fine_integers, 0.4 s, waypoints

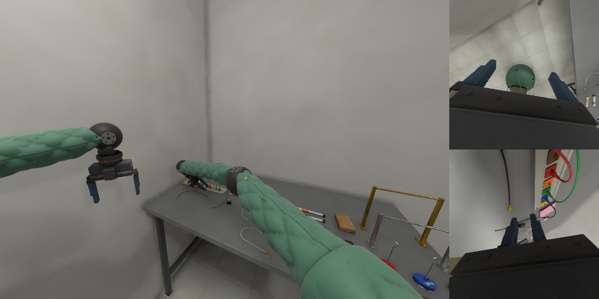R 1029 -314 70, -29 -63 -72, 61 -70 36, 26. L 733 102 294, 0 0 -100, 0 -100 0, 110. Camera 151 -38 592, 87 -41 -27, -43 -90 1
102864,-31402,6961,23842,7138,-6646,2564,73273,10156,29421,-31408,-3,30,11000

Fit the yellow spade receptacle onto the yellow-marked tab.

100926,-31225,5241,22005,11773,-10521,2564,73262,10187,29418,-31404,-10,53,11000
